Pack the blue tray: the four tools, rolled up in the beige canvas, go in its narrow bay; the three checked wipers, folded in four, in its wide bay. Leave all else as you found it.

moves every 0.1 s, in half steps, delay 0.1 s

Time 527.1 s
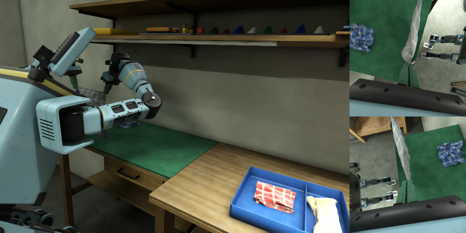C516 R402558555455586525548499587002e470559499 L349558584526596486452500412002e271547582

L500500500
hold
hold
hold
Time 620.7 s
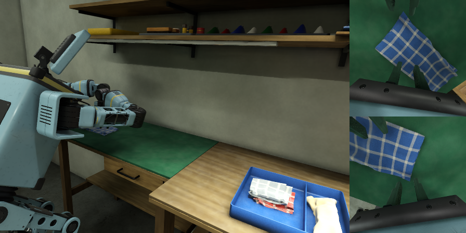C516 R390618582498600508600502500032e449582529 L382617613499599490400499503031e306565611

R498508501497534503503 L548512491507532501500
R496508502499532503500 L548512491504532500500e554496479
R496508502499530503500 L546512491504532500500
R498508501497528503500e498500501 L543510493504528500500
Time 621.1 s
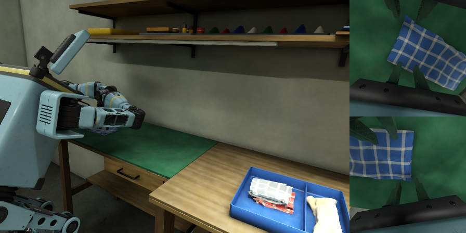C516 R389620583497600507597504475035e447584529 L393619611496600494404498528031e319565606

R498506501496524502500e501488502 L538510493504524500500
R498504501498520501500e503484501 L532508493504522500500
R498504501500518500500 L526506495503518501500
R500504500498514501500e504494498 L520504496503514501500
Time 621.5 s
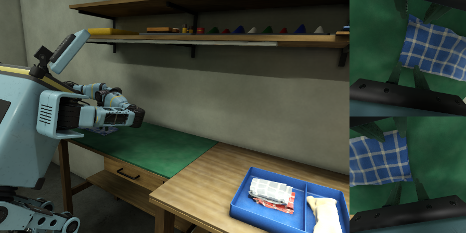C516 R389621583498600506591505459035e448582530 L400621610494600498410496543031e327566601

R500502500499510503500 L514504496503510501500
R501500502 L508502499
hold
hold
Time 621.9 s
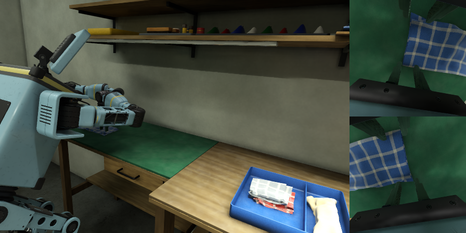C516 R389622583497600506589505455035e448582530 L402622609494600499412495547031e330566600

hold
R499508498500498500500 L501508502
R499518498500494500500 L503518501
R499522498500492500500 L502522499501500497500
R499522498497494499500 L503520501
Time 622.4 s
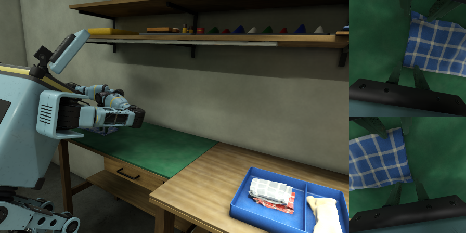C516 R389625583497600505591505458035e448583529 L403625609494600499412495547031e329568600

R499518498497496499500 L503516501
R500514500500496500500 L504514498
L502508499
R500502500500498500500
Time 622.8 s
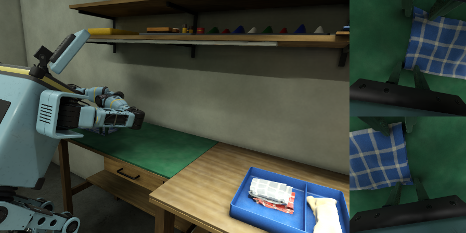C516 R389628583497600504592505460035e448585529 L403628609495600500412496547031e330569599

hold
hold
L500502500
R500504500 L500504500
R500506500 L500506500
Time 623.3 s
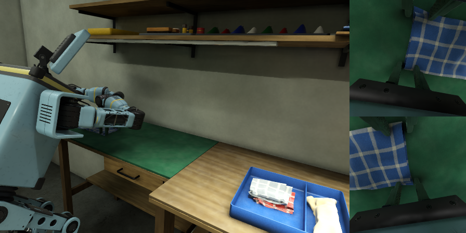C516 R389628583497600504592505461035e448585529 L403628609495600500412496547031e330569599

R500506500 L500506500
R500506500 L500508500
R500506500 L500508500
R500508500
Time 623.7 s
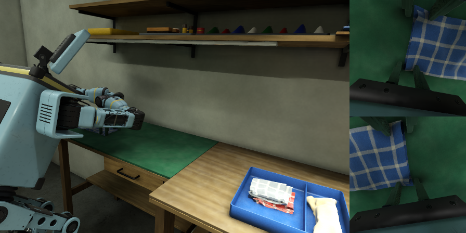C516 R389629583497600505592505461034e448585529 L403629609495600500412496547031e330570599

hold
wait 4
R498506501500500500495 L498508501501500502496
R496506502 L496508502
R494508502501500502490 L493506503501500502495
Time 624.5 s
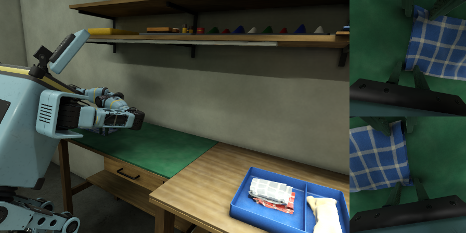C516 R388629583496600505592505461030e447585529 L403629609495600500412496547028e330570599

R494508502
R494506502499500503495 L493508505499500503497
R493506503 L493508505
R494508502501500502497 L493506505501498502496
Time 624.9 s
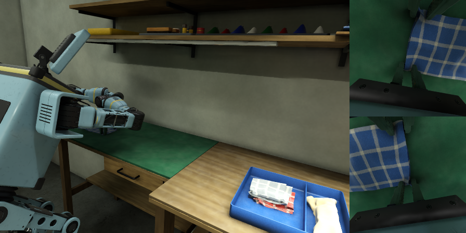C516 R387629583495600505592507461020e447586529 L402629610495600500412496547020e329570600

R493506503 L492508506502498504500
hold
hold
hold
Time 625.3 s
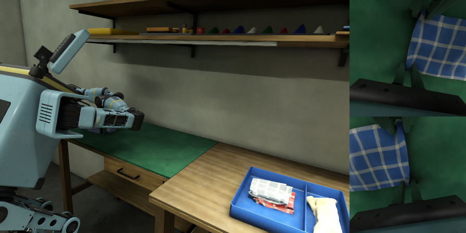C516 R387629583495600506592507461016e447586529 L402629610494600500412494547016e329570600

R494506502499500503494 L493508503501500502494
R493506503499500503492 L492508506501500502492
R494508502500500500497 L493508505
R494508502500500500500 L492508506
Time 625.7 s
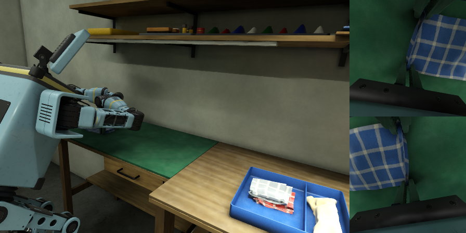C516 R386629584494600506592508461008e446586530 L401629610494600501412494547010e328570600

L492508506501500502495
L493508505501500502495
hold
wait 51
R496502502 L493502505
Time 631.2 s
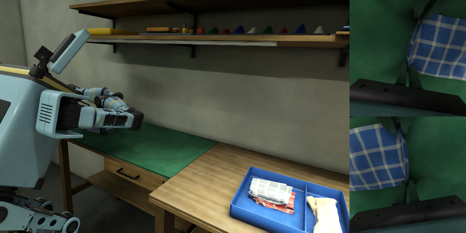C516 R386629584494600506592508461008e446586530 L401629610494600501412494547008e328570600

R495496504 L492496506
R495488504 L493490505
R496482502 L497482503
R496480502 L498478501
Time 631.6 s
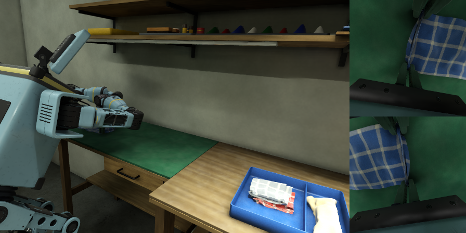C516 R385626584494600506592508461008e446585531 L400627611493600501412493547008e327569601

R496478502 L496478502
R496476502 L496478502
R496476502 L496476502
R498484501 L498484501
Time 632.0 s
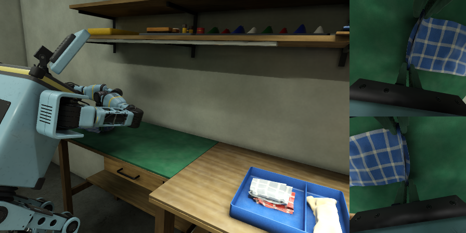C516 R384621585494600506592508461008e445583532 L399622612493600501412493547008e326566602

hold
hold
R501488502504496498500 L494486502496494500500
R499470503507492497500 L486470504491488499500
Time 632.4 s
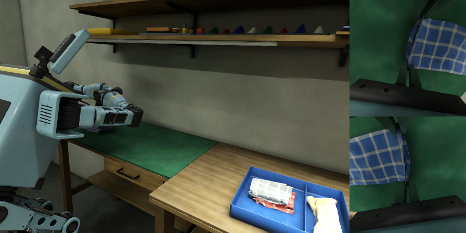C516 R384620585494600507592508462008e445582532 L399620612493600500411494545008e326566602

R499454503510486493500 L479454507486482502500
R497444503514482492500 L473444507484478503500
R497438503516482491500 L471436508481476501500e481470510
R499434503518482490500e503450503 L471434508481474501500
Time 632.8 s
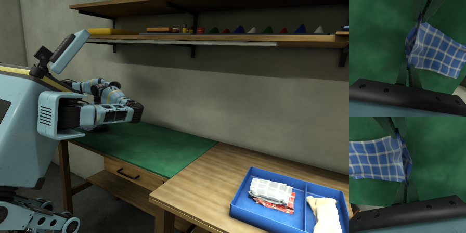C516 R384608585498599516596506474008e445575533 L393608613493599486405498531008e322561604

R501432502518480490500e511432495 L471434504481474501500
R504436500516480491500e513434490 L471436499479474502500
R508440499515478494500e515452485 L474438496480472500500
R509446496516476496500 L477446492482472499500
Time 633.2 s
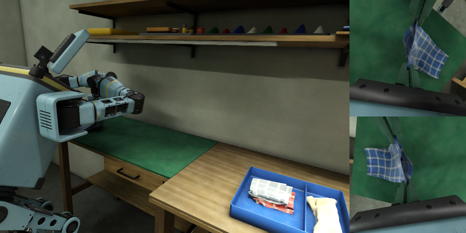C516 R385594585501596529600502491008e448562531 L387593613498596471401501510007e316556606

R507452497515474500500 L482454488484472498500
R507458495514472503500 L486460487483472496500
R510462493514472503500 L487460486485472495500
R510462493515472505500 L489462483486472497500
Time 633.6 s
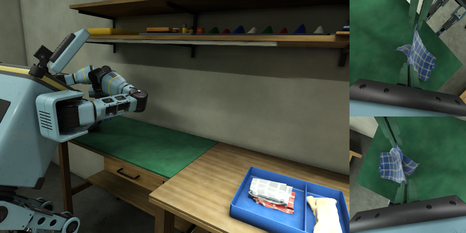C516 R386584584493592540599502512008e453560526 L383584611508591460401503488004e309555609

R511462491513472505500 L488462481486472497500
R513462490513470505500 L489462479485470495500
R514462492515470505500 L489462479485470495490
R514464492515472505500 L491462478483470496500
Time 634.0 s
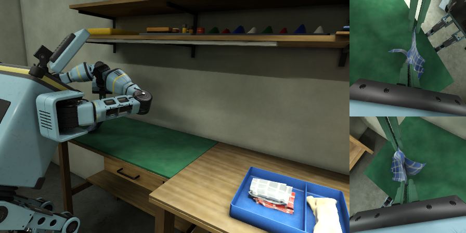C516 R389575582480586547594503535008e459561519 L381575606520586454406504466003e300555611

R514466492514472503500 L493464477483472496500e458496509
R514466492514470503500 L493466477485472495500e457494505
R514466492513470505500 L493466477485470495500
R515468494513472505500 L495468478485470495500
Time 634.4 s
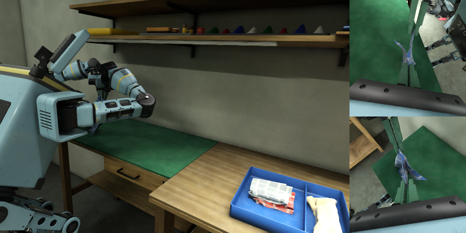C516 R392567580466580550583501555008e464563513 L379567601534580450416501445003e291554613

R517470493509472507500 L497470477489470494500
R517468493508470509500 L498468475492470491500
R517470493507468510500 L500470474493470490500
R517472493506468508495 L502470473494470492500
